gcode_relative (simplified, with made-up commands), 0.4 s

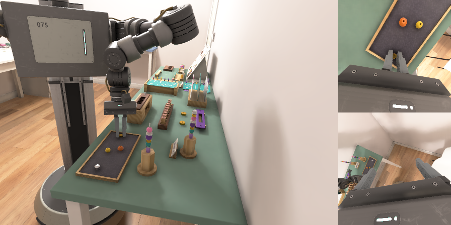R 415 -338 340, 63 29 -72, 14 -95 -27, 110. L 424 166 21, 33 -5 -94, -16 -99 0, 12. Base. Camera 1043 57 407, -82 39 -42, 39 91 9

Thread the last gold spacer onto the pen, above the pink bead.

T2 G91 G1 X13.9 Y3.2 Z40.8 A0.0 B0.0 C0.0 S0.3
